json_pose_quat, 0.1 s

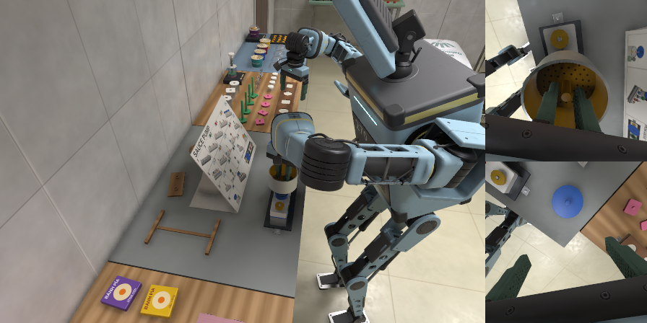R 255 -403 275, 1 -1 -100, 55 -84 1, 106. L 376 -2 176, 0 1 -100, 75 -67 0, 22. Base. Camera 582 783 916, -7 -76 -64, -99 11 -3
{"right": {"position": [0.255, -0.403, 0.275], "rotation": [0.004, 0.958, 0.287, 0.002], "gripper": 0.106}, "left": {"position": [0.376, -0.002, 0.176], "rotation": [0.002, -0.913, -0.409, -0.002], "gripper": 0.022}, "base": [0.000, 0.000, 0.000]}

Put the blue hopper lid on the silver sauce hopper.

{"right": {"position": [0.272, -0.400, 0.237], "gripper": 0.066}, "left": {"position": [0.374, 0.009, 0.214], "rotation": [0.002, -0.913, -0.409, -0.003]}}
